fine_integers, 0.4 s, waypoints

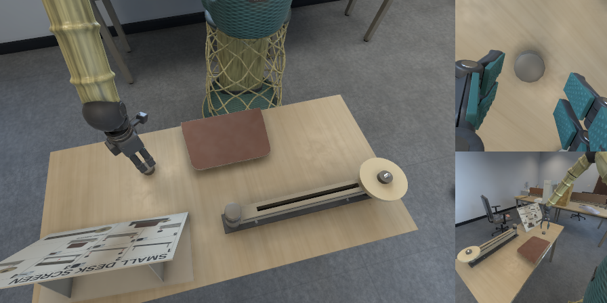R 700 -410 845, 0 0 -100, 80 61 0, 63. Base. Camera 1043 -154 1507, -46 2 -89, 7 100 -1
69965,-40990,84549,13944,28148,63,6286,0,0,0

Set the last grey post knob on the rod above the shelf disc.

69956,-41219,77348,13150,28469,5,6286,-2,0,-5
